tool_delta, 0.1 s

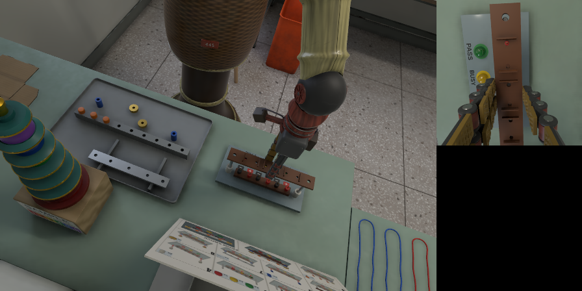R 221 619 338, 0 100 1, -33 1 -95, 35. Base. Camera 743, 11 84 53, 99 -13 0

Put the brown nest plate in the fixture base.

R499499504500500500487
